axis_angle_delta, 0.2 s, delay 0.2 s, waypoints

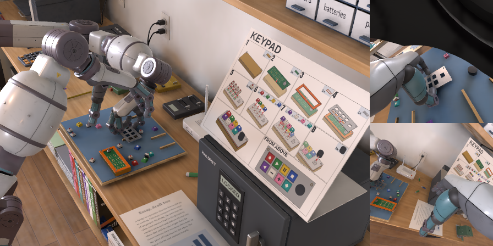R 498 -546 340, 0 0 -100, 100 0 0, 119, tips 21 -14 152, 30 130 154, 6 130 155. L 608 -213 33, -1 0 -100, 98 19 -1, 28, tips 24 -25 136, 24 -92 138, 9 -55 84. Camera 243 -1536 1018, 34 75 -57, 92 -40 1

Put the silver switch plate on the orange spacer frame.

right position: 0.0 0.0 0.0
left position: 0.0 0.0 0.9; rotation: -0.06 0.91 0.42 0.6; gripper: 2.7; thumb: -0.1 -0.2 0.0; index: 0.0 0.1 0.0; middle: 0.0 0.0 0.1
